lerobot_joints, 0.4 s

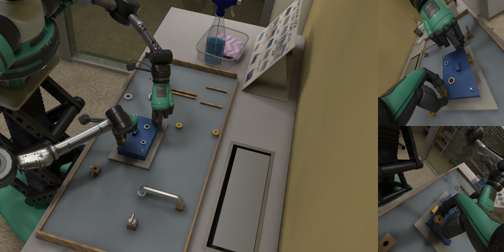R joints 54 48 -61 109 91 -72 -56, 389 -77 838, 1 -1 -100, -27 96 -2, 16, tips 16 28 124, 24 58 126, 7 60 126, -10 43 56, -22 42 51. L joints 50 44 -58 105 70 -59 -21, 465 65 820, 1 0 -100, -37 93 0, 16, tips 16 -29 124, 24 -61 126, 7 -58 125, -10 -43 56, -22 -41 51. Torso joints 246. Base. Camera 766 -883 1838, -13 68 -72, 96 27 8
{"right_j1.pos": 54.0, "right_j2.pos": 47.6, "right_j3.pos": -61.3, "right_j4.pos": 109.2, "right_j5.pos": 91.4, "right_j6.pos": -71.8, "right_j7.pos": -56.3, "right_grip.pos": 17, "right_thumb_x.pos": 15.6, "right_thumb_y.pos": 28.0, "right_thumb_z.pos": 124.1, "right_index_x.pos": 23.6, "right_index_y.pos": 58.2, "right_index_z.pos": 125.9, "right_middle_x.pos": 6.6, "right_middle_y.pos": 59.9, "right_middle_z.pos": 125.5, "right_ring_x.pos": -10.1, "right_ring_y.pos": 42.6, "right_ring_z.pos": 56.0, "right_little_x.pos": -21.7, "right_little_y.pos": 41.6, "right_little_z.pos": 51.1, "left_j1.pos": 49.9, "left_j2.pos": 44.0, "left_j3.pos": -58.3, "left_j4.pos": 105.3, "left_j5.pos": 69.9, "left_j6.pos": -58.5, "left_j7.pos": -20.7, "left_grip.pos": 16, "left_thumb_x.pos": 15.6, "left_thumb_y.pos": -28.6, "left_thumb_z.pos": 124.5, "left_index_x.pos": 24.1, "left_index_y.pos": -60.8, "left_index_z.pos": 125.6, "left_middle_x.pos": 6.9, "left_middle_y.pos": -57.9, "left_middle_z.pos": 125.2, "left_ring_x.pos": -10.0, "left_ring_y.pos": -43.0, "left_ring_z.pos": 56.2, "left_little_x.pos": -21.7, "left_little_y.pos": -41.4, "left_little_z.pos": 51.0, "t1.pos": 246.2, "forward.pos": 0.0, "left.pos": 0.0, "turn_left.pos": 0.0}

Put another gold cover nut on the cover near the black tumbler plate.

{"right_j1.pos": 53.7, "right_j2.pos": 47.2, "right_j3.pos": -61.4, "right_j4.pos": 108.4, "right_j5.pos": 91.6, "right_j6.pos": -71.8, "right_j7.pos": -56.5, "right_grip.pos": 1, "right_thumb_x.pos": 17.0, "right_thumb_y.pos": 44.7, "right_thumb_z.pos": 119.0, "right_index_x.pos": 21.7, "right_index_y.pos": 48.4, "right_index_z.pos": 122.5, "right_middle_x.pos": 6.0, "right_middle_y.pos": 51.3, "right_middle_z.pos": 122.0, "right_ring_x.pos": -10.3, "right_ring_y.pos": 42.6, "right_ring_z.pos": 55.9, "right_little_x.pos": -21.3, "right_little_y.pos": 41.5, "right_little_z.pos": 51.2, "left_j1.pos": 49.9, "left_j2.pos": 44.0, "left_j3.pos": -58.3, "left_j4.pos": 105.3, "left_j5.pos": 70.0, "left_j6.pos": -58.5, "left_j7.pos": -20.8, "left_grip.pos": 1, "left_thumb_x.pos": 15.1, "left_thumb_y.pos": -44.7, "left_thumb_z.pos": 119.6, "left_index_x.pos": 22.4, "left_index_y.pos": -53.1, "left_index_z.pos": 122.9, "left_middle_x.pos": 5.9, "left_middle_y.pos": -48.9, "left_middle_z.pos": 120.2, "left_ring_x.pos": -10.2, "left_ring_y.pos": -42.5, "left_ring_z.pos": 55.7, "left_little_x.pos": -21.1, "left_little_y.pos": -40.5, "left_little_z.pos": 51.8, "t1.pos": 246.2, "forward.pos": 0.0, "left.pos": -0.1, "turn_left.pos": 0.0}
